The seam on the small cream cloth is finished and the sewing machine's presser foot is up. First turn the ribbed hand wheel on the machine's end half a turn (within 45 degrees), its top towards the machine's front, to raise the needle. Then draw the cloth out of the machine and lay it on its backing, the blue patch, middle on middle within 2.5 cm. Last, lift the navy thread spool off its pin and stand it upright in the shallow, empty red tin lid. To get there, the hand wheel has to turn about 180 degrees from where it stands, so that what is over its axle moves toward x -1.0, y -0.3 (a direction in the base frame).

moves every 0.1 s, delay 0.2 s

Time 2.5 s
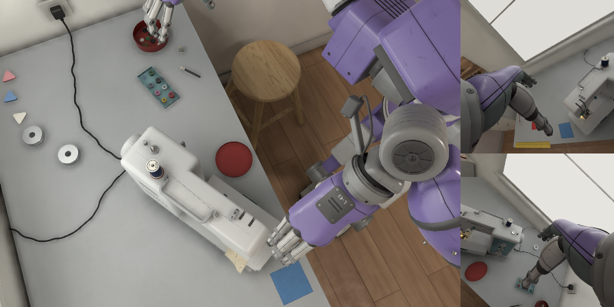C570 R477658376500600500421500439096t515488623i521606624m504606625r487607622e530653440 L527654279500600500579500561096t515512623i521394624m504394625r487393622e600637251

hold
R499500501
R495502505498501500500
R487504512495501500500
R479508519492502499500e494522505
R471514524491503498500e492528505
R464522526489503498500e487536502
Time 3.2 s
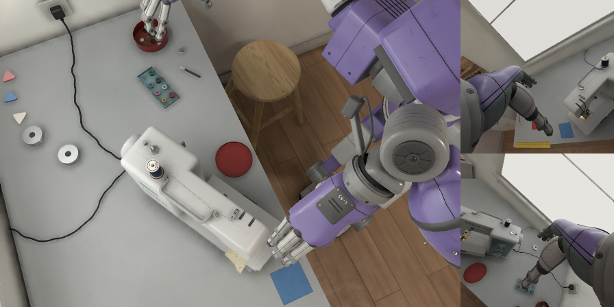C570 R475659378500600496420498439096t515488623i521606624m504606625r487607622e529657441 L527654279500600500579500561096t515512623i521394624m504394625r487393622e600637251

R458532524488502497500e483544498
R456542517488500496500
R454551507489498495500e474548483 Le501499500
R456556492491497495500e471546474
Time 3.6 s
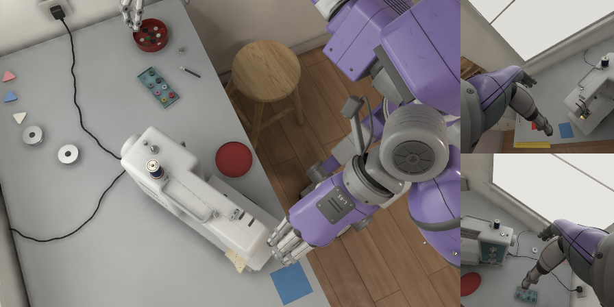C570 R463666386503599483418492443096t515488623i521606624m504606625r487607622e524671442 L527654279500600500579500561096t515512623i521394624m504394625r487393622e600637251

R458558474493494496500e467541464
R463557460496492496500
R470549449498489497500
R476543441501488498500
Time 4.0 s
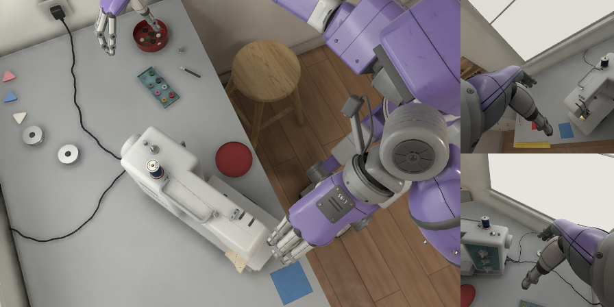C570 R443690384512594467420490440096t515488623i521606624m504606625r487607622e513690432 L527654279500600500579500561096t515512623i521394624m504394625r487393622e601637251

R483533439503488500500
R489524442503489501500
R494516451503490502500
R497510462503492502500
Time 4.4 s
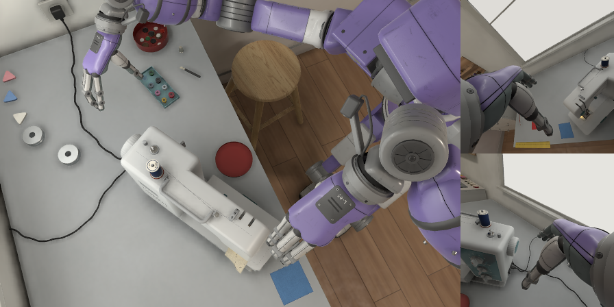C570 R433708361521593470431493428096t515488623i521606624m504606625r487607622e502698411 L527654279500600500579500561096t515512623i521394624m504394625r487393622e601637251

R499506473503495502500
R500502486502497501500
hold
hold
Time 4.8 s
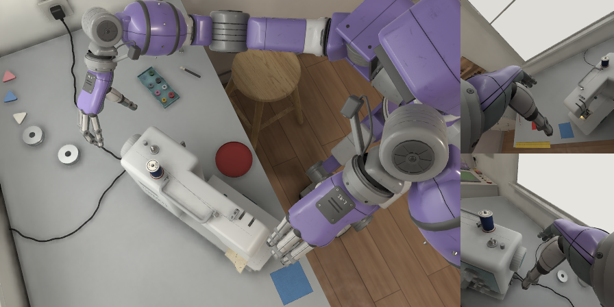C570 R432713344522595477440495420096t515488623i521606624m504606625r487607622e498697397 L527654279500600500579500561096t515512623i521394624m504394625r487393622e601637251

R500500500
hold
R501503499t500504501i500496501m500496500r500496500
R503511497501501500500m500495500r500495500
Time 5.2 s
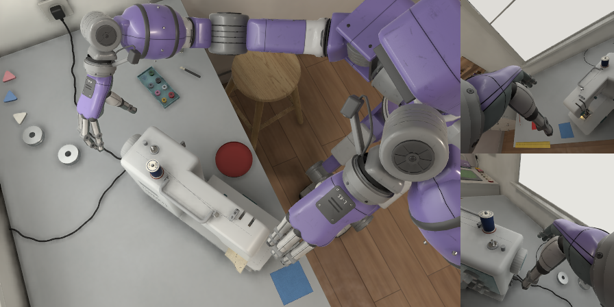C570 R432713343522595478441495419096t515488623i521606624m504606625r487607622e497697396 L527654279500600500579500561096t515512623i521394624m504394625r487393622e601637251

R505520494502501499500t500504501i500495501m500495500r500495500
R508527492502500498500t500506500i500494500m500495500r500495500e504513506
R508528491502500498500m500495500r500495500
R508525493502500498500t500507501i500498500m500498500
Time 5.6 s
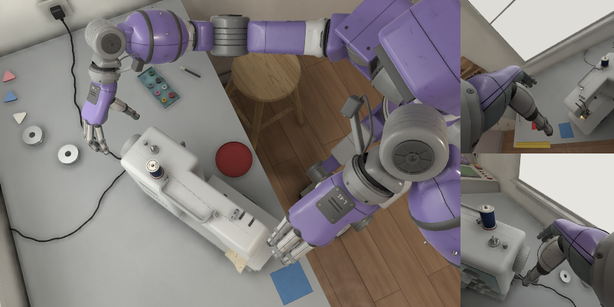C570 R433719342523595480441497420093t515493624i521600626m504601625r488601622e498700397 L527654279500600500579500561096t515512623i521394624m504394625r487393622e601637251

R506519494t500501500m500498500
R504514495501500499500
R502509497
R501504498
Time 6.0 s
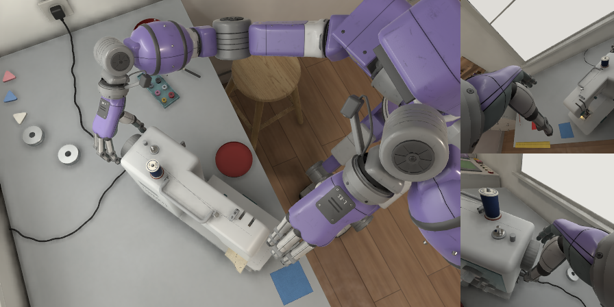C570 R436728339525595482441500419083t515499625i521597626m504597625r488597622e500705399 L527654279500600500579500561096t515512623i521394624m504394625r487393622e601637251

hold
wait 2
Rt500505500i500496500m500495500r500496500
Rt500511500i500491500m500490500r500490500
Rt500512500i500489500m500488500r500488500
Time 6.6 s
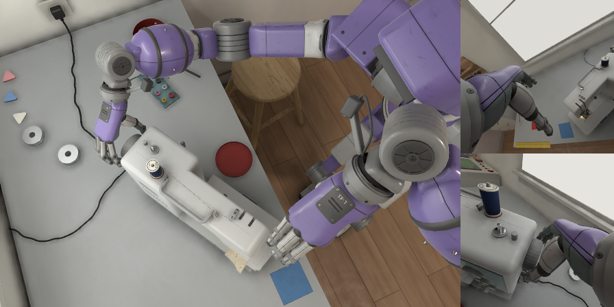C570 R437730338525595482441501420084t515498624i521596626m504596625r488597622e500706399 L527654279500600500579500561096t515512623i521394624m504394625r487393622e601637251

Rt500503500i500489500m500488500r500488500
Rt500501500i500499500m500494500r500494500
Rt500512500i500497500m500500499r500499500
Rt501526498i500491499m500498499
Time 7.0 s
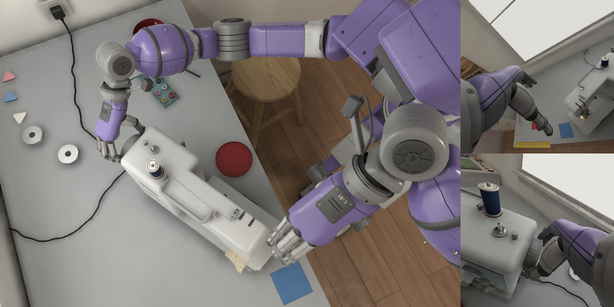C570 R437730338525595482441501420067t515504624i521587626m504585625r488584622e500706399 L527654279500600500579500561096t515512623i521394624m504394625r487393622e601637251

Rt502537495i500484499m500494499
R500499500499500501500t502534495i499483499
R500499499496500503500t501535494i499479498m501490499r500497500
R500499500492500506500i499478498m501493499
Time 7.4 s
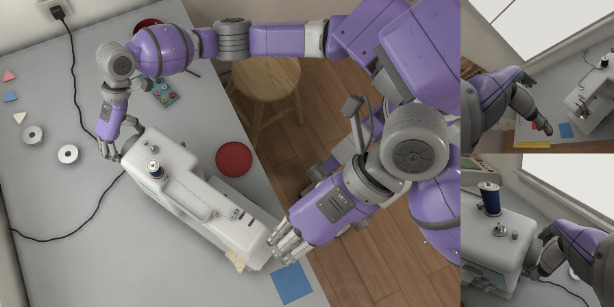C570 R437730339526595482441501420064t516507624i521587625m504584625r488583622e500706399 L527654279500600500579500561096t515512623i521394624m504394625r487393622e601637251

R501499500488500509500
R501500501485500511500
R502500501483500513500
R502500501483500513500
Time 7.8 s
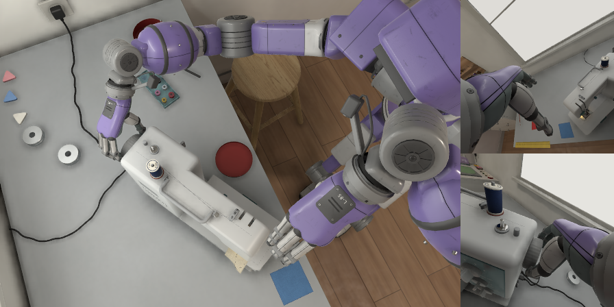C570 R437730339518595473441489420063t516507624i521587625m503582625r488580622e503710404 L527654279500600500579500561096t515512623i521394624m504394625r487393622e601637251

R502500501484499512500
R502500501484499512500
R502501501483499513500
R502501501483500513500
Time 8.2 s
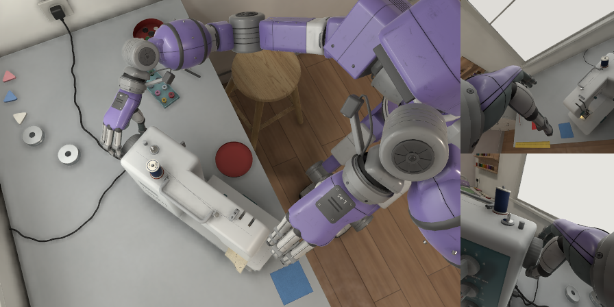C570 R437730339503588452445462426063t515508624i521588625m503582625r488580622e510718413 L527654279500600500579500561096t515512623i521394624m504394625r487393622e601637251

R502501501483500512500
R501501501484499512500
R501502501484499513500
R502502501484500513500
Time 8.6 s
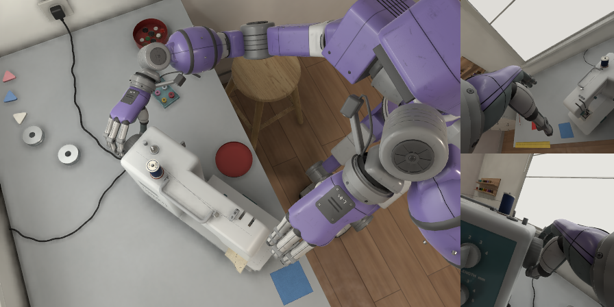C570 R437730339489573433453437438063t515508624i521588625m503582625r488580622e518729413 L527654279500600500579500561096t515512623i521394624m504394625r487393622e601637251

R502502501484500513500
R501502501485500512500
R501502501485500512500
R501503501484499513500
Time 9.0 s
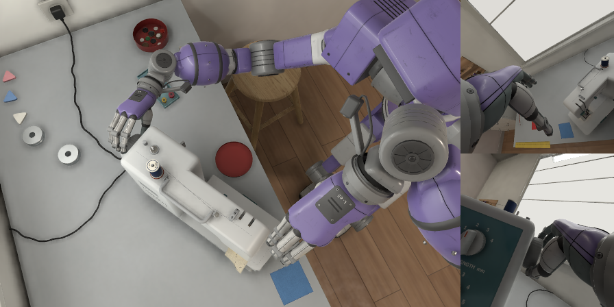C570 R438731339479556420464419453063t515508624i521588625m503583625r488580622e524740405 L527654279500600500579500561096t515512623i521394624m504394625r487393622e601637251

R501503501484499513500
R501503501484500512500
R501503501485500512500
R501503500486500512500
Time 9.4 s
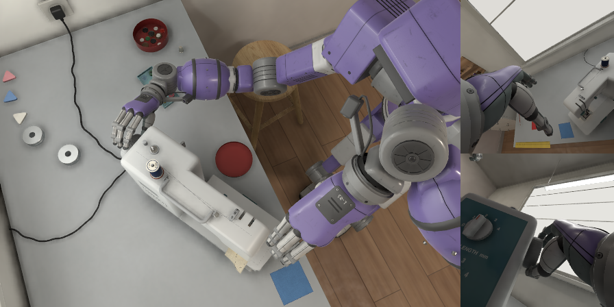C570 R437731339471529409482405476063t516508624i521588625m503583625r488580622e525744394 L527654279500600500579500561096t515512623i521394624m504394625r487393622e601637251

R501502500489500510500
R501501500493500506500
R501500501497499503500
hold
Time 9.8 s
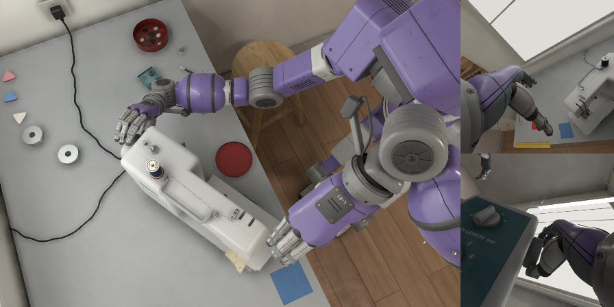C570 R437731339468505406497400496062t515508624i521588625m503583625r488580622e522743385 L527654279500600500579500561096t515512623i521394624m504394625r487393622e601637251

hold
Rt500528496i499480499
Rt500512500i500492500m501497500
Rt500499500i500501500m500501500
R501500500t500499500i500501500r500501500
R501500500t500499500i500502500m500503500r500503500
Rt500499500i500502500m500503500r500504500
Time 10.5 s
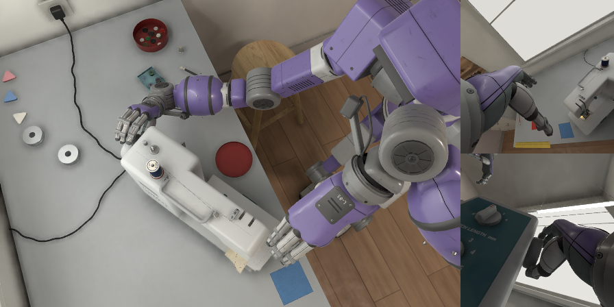C570 R438731339468501405499400500064t515507624i521589625m503583625r488580622e521741384 L527654279500600500579500561096t515512623i521394624m504394625r487393622e601637251

Rt500496500i500504500m501506500r500506500
Rt500492500i500508500m501512500r500512500
Rt500494500i500505500m502512500r500511500
Ri500501500m501505500
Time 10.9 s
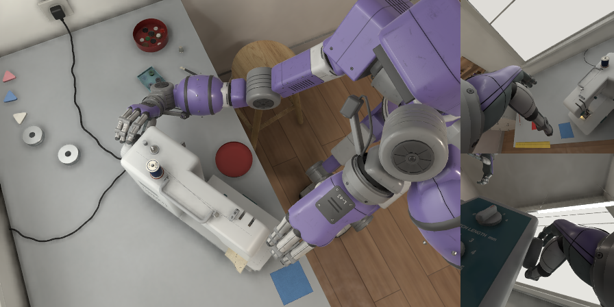C570 R438731339468501405499400499073t515503624i521594625m503588625r488586622e521741385 L527654279500600500579500561096t515512623i521394624m504394625r487393622e601637251

Ri500497500m500499500
R500499500502500498500t500501500i500497500
R500499500506500496500i500498500
R499498500510500493500
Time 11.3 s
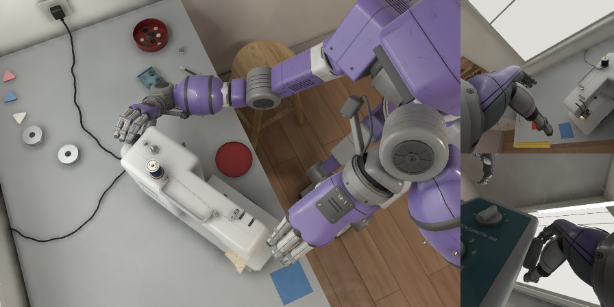C570 R438731339468502405499400499082t515498624i521596625m504595625r488595622e521741385 L527654279500600500579500561096t515512623i521394624m504394625r487393622e601637251

R499497500514501490500
R500497500515501488500e510504526
R500497500516500488500
R499497499516500488500
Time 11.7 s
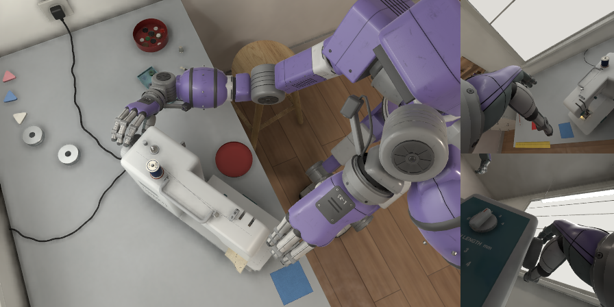C570 R438731339469520407488402483081t515499624i521595625m504595625r488595622e524744389 L527654279500600500579500561096t515512623i521394624m504394625r487393622e601637251

R499496499516500488500
R499497499515500488500
R499497499515500488500
R499497499515500488500
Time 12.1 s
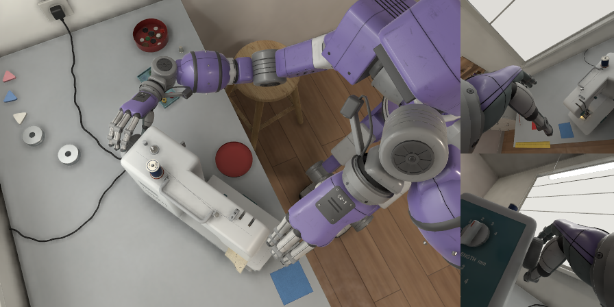C570 R437730339475546415472412461081t515499624i521595625m504595625r488595622e525742401 L527654279500600500579500561096t515512623i521394624m504394625r487393622e601637251

R499497499515500488500
R499497498515500488500
R498497498516500488500
R498497498516500488500
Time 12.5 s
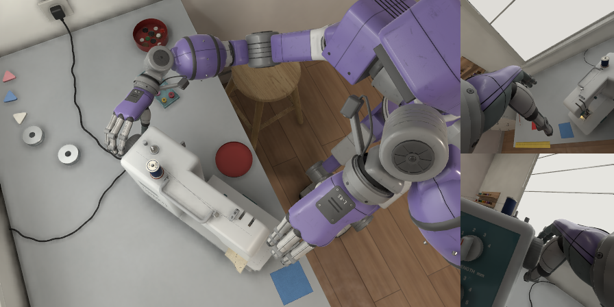C570 R438730339484565426459427445081t515499624i521595625m504595625r488595622e521734411 L527654279500600500579500561096t515512623i521394624m504394625r487393622e601636251

R498497498516500488500
R498498498515500488500
R498498498516501488500
R498499497515500488500
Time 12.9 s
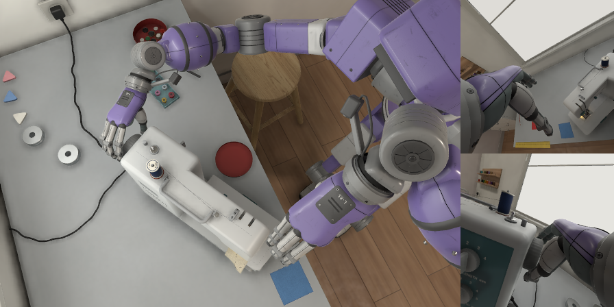C570 R437730339496582443449449431081t515499624i521595625m504595625r488595622e514722414 L527654279500600500579500561096t515512623i521394624m504394625r487393622e601636251

R498498498516500488500
R498499497516500489500
R498499497516500489500
R498499497513500490500
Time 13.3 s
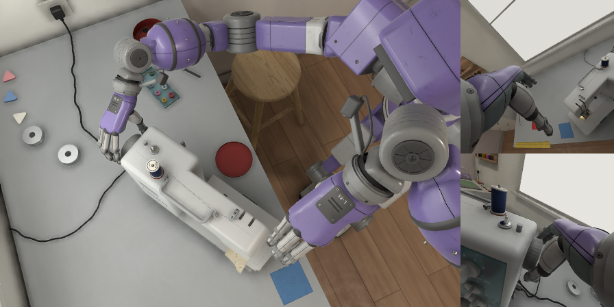C570 R437730339513593465442479422081t515499624i521595625m504595625r488595622e506713409 L527654279500600500579500561096t515512623i521394624m504394625r487393622e601636251

R499499498510500493500
R500499499506500496500
hold
hold
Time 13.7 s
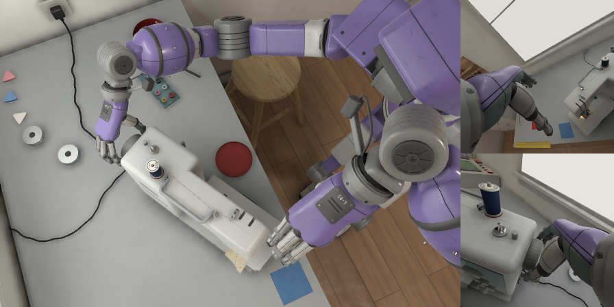C570 R437730338525595482440500420081t515499624i521595625m504595625r488595622e500706400 L527654279500600500579500561096t515512623i521394624m504394625r487393622e601636251

hold
Rt500505500i500496500m500496500r500496500
Rt500510500i500490500m500490500r500490500
Rt500512500i500489500m500488500r500488500
Rt500499500i500489500m500488500r500488500
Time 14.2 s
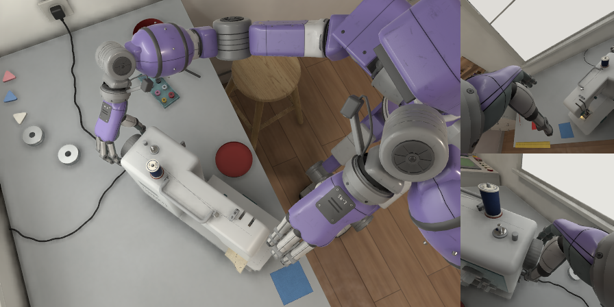C570 R437730338526595483440501420075t515502624i521592625m504592625r488592622e500705399 L527654279500600500579500561096t515512623i521394624m504394625r487393622e601636251

R499500500t500509500i500496500m501500500r500497500
Rt501523499i500490500m501499499
Rt501536496i500485499m500496499
Ri499483499m500493499
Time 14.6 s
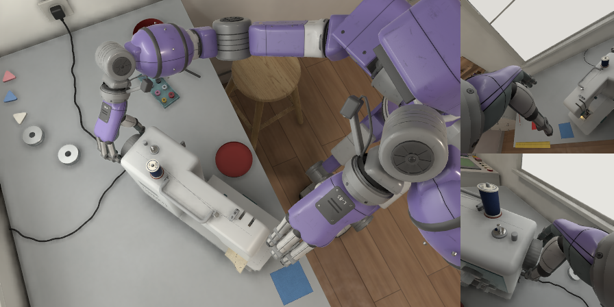C570 R437730338526595483440501420067t516504624i521586626m504585626r488581622e500705399 L527654279500600500579500561096t515512623i521394624m504394625r487393622e601636251

R500500499498500501500t501534495i499480498m500491499r500499500
R500500500496499503500i499479498
R501501501492499506500m501495499
R501501501488499509500
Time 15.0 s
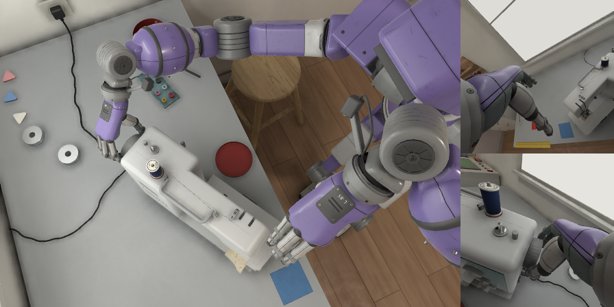C570 R437730339525595481440500420063t516507625i521588625m503582625r488582622e500706400 L527654279500600500579500561096t515512623i521394624m504394625r487393622e601636251

R502501502485500511500
R502501502484500512500
R502501501484499512500
R502501501484499512500
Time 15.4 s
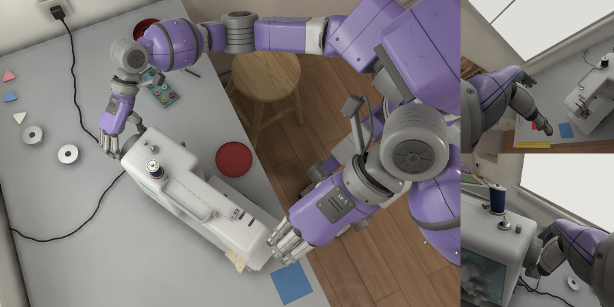C570 R437730339512593465442479422063t516508625i521588625m503583625r488582622e505711408 L527654279500600500579500561096t515512623i521394624m504394625r487393622e601637251

R502502501483499512500
R502502501483499512500
R502502501483500513500
R502502501484500512500
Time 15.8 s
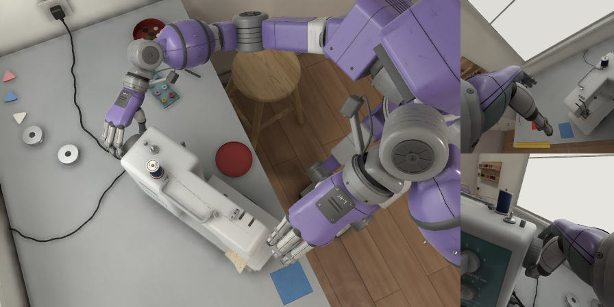C570 R437730339498583445448452430063t516508625i521588625m503583625r488582622e512720414 L527654279500600500579500561096t515512623i521394624m504394625r487393622e601637251

R502502501484499512500
R501502501484499512500
R501503501485500512500
R502503501485500512500
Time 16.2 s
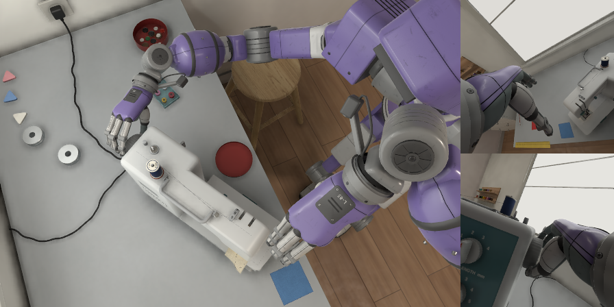C570 R438730339485567427458429444063t516508625i521588625m503583625r488582622e519731413 L527654279500600500579500561096t515512623i521394624m504394625r487393622e601637251

R502503501484500513500
R501503501484499513500
R501503501484499512500
R501503501484499512500
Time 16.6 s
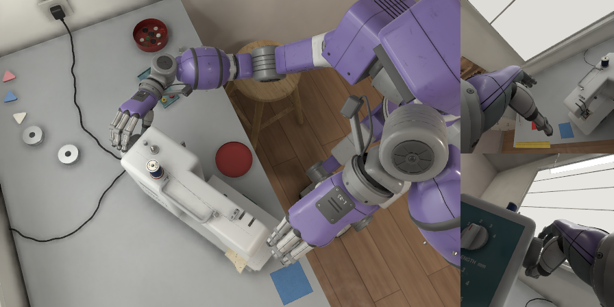C570 R438731339475545414472412462063t516508625i521589625m503583625r488582622e525741404 L527654279500600500579500561096t515512623i521394624m504394625r487393622e601636251

R501503501485500512500t500531495i499477498
R501503501485500513500
R501503501486500512500
R501503501488500509500
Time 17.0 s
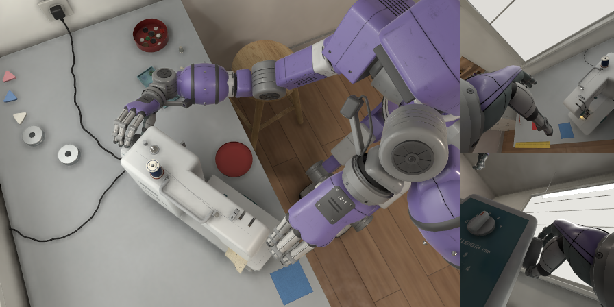C570 R438731339470519407487402484063t516508625i521589625m503583625r488582622e525744392 L527654279500600500579500561096t515512623i521394624m504394625r487393622e601636251

R501502501492500506500
hold
hold
R500501501497499504500
